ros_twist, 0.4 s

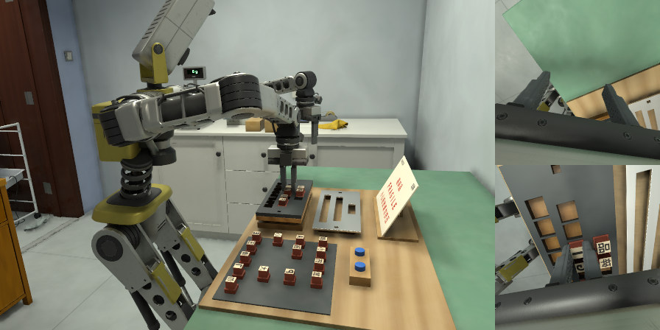R 418 18 76, 0 0 -100, 100 -9 0, 16. L 455 323 153, 0 0 -100, 70 -71 0, 80. Base. Camera 505 -1027 448, -19 94 -28, 98 18 -5

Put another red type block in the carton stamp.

right_twist: {linear: {x: 0.000, y: 0.000, z: 0.000}, angular: {x: 0.00, y: 0.00, z: 0.00}}
right_gripper: {position: 0.027}
left_twist: {linear: {x: 0.000, y: 0.000, z: 0.000}, angular: {x: 0.00, y: 0.00, z: 0.00}}
left_gripper: {position: 0.080}
cmd_vel: {linear: {x: 0.000, y: 0.000}, angular: {z: 0.000}}
